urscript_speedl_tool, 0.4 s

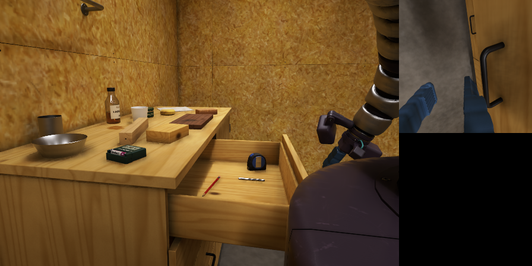R 372 327 747, -34 88 33, -89 -42 19, 54. Camera 369, 0 21 98, 100 1 0

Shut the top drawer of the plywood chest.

speedl(in_tool([0.000, 0.000, 0.002, 0.00, 0.00, 0.00]), a=5)
rq_move(137)
